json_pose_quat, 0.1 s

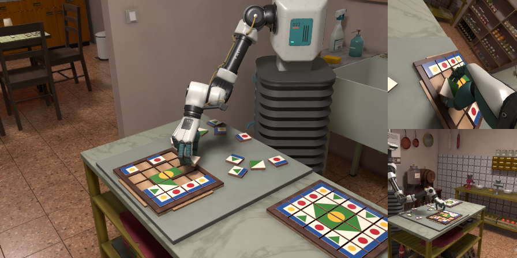R 541 -420 79, 0 1 -100, 93 -36 -1, 46, tips 14 15 124, 24 76 125, 6 77 125, -10 42 56, -22 42 51. Base. Camera 1665 -304 751, -89 -8 -45, -7 100 -3
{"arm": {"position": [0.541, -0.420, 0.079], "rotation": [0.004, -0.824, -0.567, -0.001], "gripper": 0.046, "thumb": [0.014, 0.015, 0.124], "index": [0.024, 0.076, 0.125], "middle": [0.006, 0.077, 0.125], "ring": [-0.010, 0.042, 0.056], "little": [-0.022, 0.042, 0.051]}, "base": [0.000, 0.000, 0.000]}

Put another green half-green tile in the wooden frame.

{"arm": {"position": [0.569, -0.431, 0.078], "rotation": [0.001, -0.870, -0.493, 0.001], "gripper": 0.031, "thumb": [0.015, 0.027, 0.122], "index": [0.023, 0.069, 0.124], "middle": [0.006, 0.072, 0.124], "ring": [-0.011, 0.042, 0.057], "little": [-0.021, 0.041, 0.052]}}
